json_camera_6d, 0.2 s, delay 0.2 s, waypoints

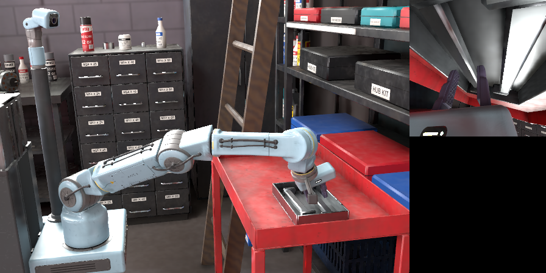R 297 173 1229, 31 79 54, -93 38 -2, 34. Base. Camera 1349, -4 -96 -28
{"arm": {"position": [0.297, 0.173, 1.229], "rotation": [0.217, 0.489, -0.845, -0.926, 0.377, -0.020], "gripper": 0.034}, "base": [0.000, 0.000, 0.000]}

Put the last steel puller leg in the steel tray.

{"arm": {"position": [0.296, 0.154, 1.223], "rotation": [0.217, 0.485, -0.847, -0.926, 0.376, -0.022], "gripper": 0.038}, "base": [0.000, 0.000, 0.000]}
